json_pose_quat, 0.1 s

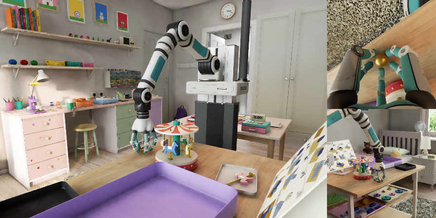R 611 -76 24, 0 0 -100, 0 100 0, 43, tips 0 -30 147, 28 -9 146, 17 24 147, -18 24 147, -28 -9 147. Base. Camera 1311 545 362, -80 -58 -16, -58 81 -1
{"arm": {"position": [0.611, -0.076, 0.024], "rotation": [0.002, 0.002, -1.000, -0.001], "gripper": 0.043, "thumb": [0.000, -0.030, 0.147], "index": [0.028, -0.009, 0.146], "middle": [0.017, 0.024, 0.147], "ring": [-0.018, 0.024, 0.147], "little": [-0.028, -0.009, 0.147]}, "base": [0.000, 0.000, 0.000]}

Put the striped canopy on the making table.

{"arm": {"position": [0.611, -0.075, 0.043], "rotation": [0.001, -0.003, -1.000, -0.001], "gripper": 0.044, "ring": [-0.018, 0.025, 0.146]}}
